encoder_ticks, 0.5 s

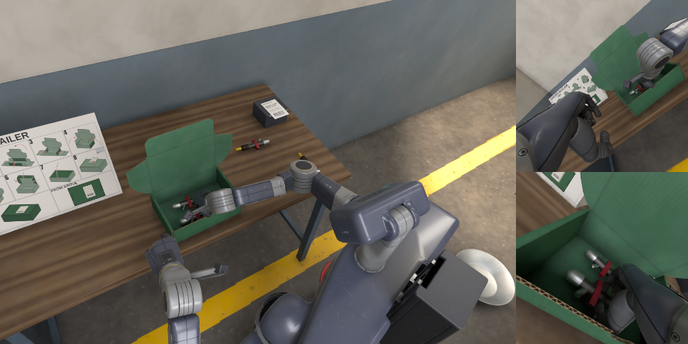R joints 2 77 -79 74 37 -91 80, 569 38 6, 1 0 -100, 98 -22 1, 9, tips 17 28 109, 18 59 108, 6 45 63, -10 43 56, -22 41 51. L joints 85 77 -47 124 88 -78 14, 413 270 208, 32 -12 -94, -88 32 -34, 17, tips 17 -25 106, 17 -69 107, 6 -44 74, -10 -40 66, -21 -39 59. Torso joints 425. Base. Camera -3 489 1085, 40 -52 -75, -72 -69 9
2072,2919,1149,2895,2470,1017,2962,9,17,28,109,18,59,108,6,45,63,-10,43,56,-22,41,51,3020,2923,1515,3457,3051,1164,2209,17,17,-25,106,17,-69,107,6,-44,74,-10,-40,66,-21,-39,59,425,0,0,2048

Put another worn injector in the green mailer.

2070,2919,1148,2893,2470,1017,2961,23,17,20,106,17,70,108,6,45,69,-10,41,60,-22,40,55,3020,2923,1516,3457,3052,1163,2209,17,17,-25,106,17,-69,107,6,-44,75,-10,-40,66,-21,-39,59,425,0,0,2048
